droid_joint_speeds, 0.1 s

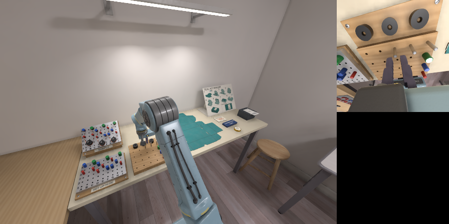R joints -9 34 -3 95 -14 59 -10, 590 67 56, 0 0 -100, 0 -100 0, 15. Torso joints 419. Camera 22 147 610, 79 -36 -50, -42 -91 0

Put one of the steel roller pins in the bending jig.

[0.01, 0.12, 0.01, 0.10, 0.09, -0.26, 0.07, 0.79, 0.001]
